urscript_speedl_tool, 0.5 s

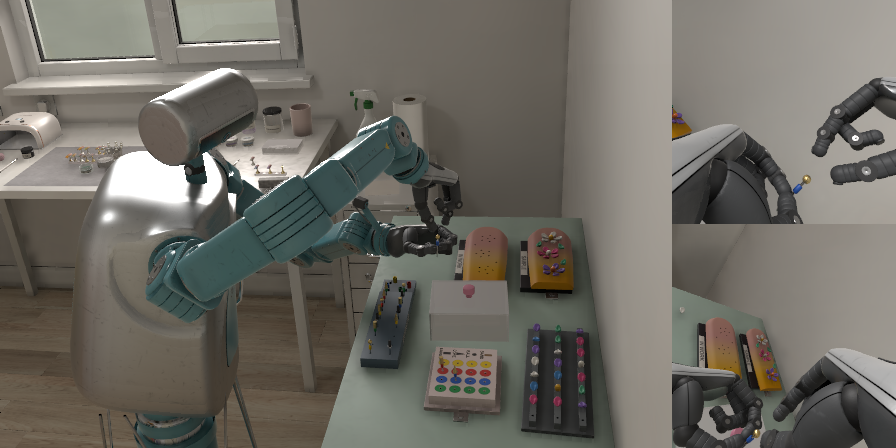R 125 644 1248, 5 100 3, 84 -5 54, 5, tips 15 33 124, 15 61 125, 7 44 74. L 124 702 1243, 22 -11 -97, -97 0 -22, 0, tips 18 -39 106, 20 -51 108, 6 -44 64. Base. Camera 879, -4 45 89, 100 9 0

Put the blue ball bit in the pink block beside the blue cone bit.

speedl(in_tool([0.002, -0.001, 0.032, 0.00, 0.00, 0.00]), a=5) # right
rq_move(243) # right
set_thumb([0.000, 0.000, 0.000]) # right
set_index([0.000, 0.000, 0.000]) # right
set_middle([0.000, 0.000, 0.000]) # right
speedl(in_tool([0.000, 0.000, 0.000, 0.00, 0.00, 0.00]), a=5) # left
rq_move(255) # left
set_thumb([0.000, 0.000, 0.000]) # left
set_index([0.000, 0.000, 0.000]) # left
set_middle([0.000, 0.000, 0.000]) # left
set_base([0.000, 0.000, 0.000])
